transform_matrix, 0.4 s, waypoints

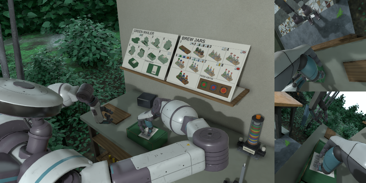R 729 8 92, 0 0 -100, 9 100 0, 12, tips 21 35 153, 23 80 155, 9 54 93. L 661 232 161, 85 -7 -53, 51 36 78, 9, tips 21 -37 154, 23 -79 155, 9 -55 93. Camera -79 -652 918, 67 58 -46, 63 -77 -7
right matrix: -0.996 0.092 -0.002 0.729 0.092 0.996 0.003 0.008 0.002 0.003 -1.000 0.092; gripper: 0.012; thumb: 0.021 0.035 0.153; index: 0.023 0.080 0.155; middle: 0.009 0.054 0.093
left matrix: -0.138 0.514 0.846 0.661 0.930 0.361 -0.067 0.232 -0.340 0.778 -0.528 0.161; gripper: 0.009; thumb: 0.021 -0.037 0.154; index: 0.023 -0.079 0.155; middle: 0.009 -0.055 0.093

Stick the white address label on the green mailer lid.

right matrix: -0.996 0.091 -0.002 0.713 0.091 0.996 0.002 0.009 0.003 0.002 -1.000 0.086; thumb: 0.022 0.035 0.153; index: 0.023 0.081 0.155
left matrix: -0.138 0.514 0.847 0.660 0.930 0.361 -0.068 0.231 -0.340 0.778 -0.528 0.161
